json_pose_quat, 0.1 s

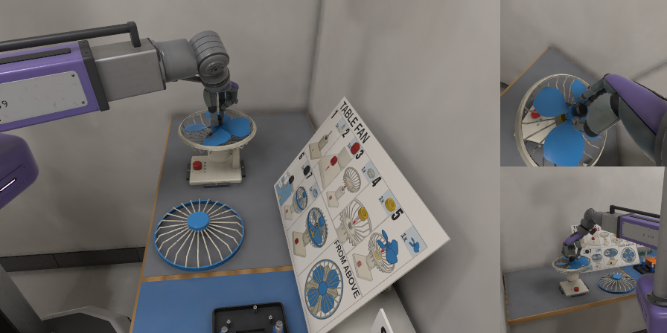R 437 483 177, 1 -1 -100, -18 98 -1, 29, tips 15 25 122, 24 70 123, 6 69 123, -8 31 78, -18 32 70. Camera 717 -220 596, -21 77 -61, 96 27 1
{"arm": {"position": [0.437, 0.483, 0.177], "rotation": [0.005, -0.092, 0.996, -0.005], "gripper": 0.029, "thumb": [0.015, 0.025, 0.122], "index": [0.024, 0.070, 0.123], "middle": [0.006, 0.069, 0.123], "ring": [-0.008, 0.031, 0.078], "little": [-0.018, 0.032, 0.070]}}

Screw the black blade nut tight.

{"arm": {"position": [0.438, 0.483, 0.177], "rotation": [-0.001, -0.275, 0.961, -0.003], "thumb": [0.014, 0.024, 0.122], "little": [-0.018, 0.033, 0.071]}}
